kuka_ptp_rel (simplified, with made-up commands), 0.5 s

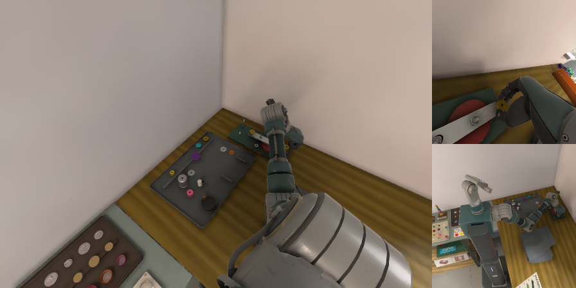R joints 10 28 47 81 -26 -100 75, 272 -662 57, 1 -1 -100, -68 -74 0, 20, tips 15 28 124, 23 63 125, 6 63 125, -10 43 56, -22 42 51. Torso joints 763. Base. Head -46 48. Camera 107 -62 683, 47 -48 -75, -72 -70 0

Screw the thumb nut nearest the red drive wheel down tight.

PTP_REL {A1 -4.03, A2 -0.10, A3 -0.52, A4 4.27, A5 4.50, A6 2.81, A7 -5.53}
GRIP(26.5)
SET_thumb({thumb_x -1.0, thumb_y -11.1, thumb_z 2.2})
SET_index({index_x 1.2, index_y 8.5, index_z 1.4})
SET_middle({middle_x 0.1, middle_y 7.9, middle_z 1.8})
SET_ring({ring_x 1.4, ring_y -1.8, ring_z 0.5})
SET_little({little_x -0.3, little_y -1.2, little_z -0.1})
SET_base({forward -0.1, left 0.0, turn_left 0.00})
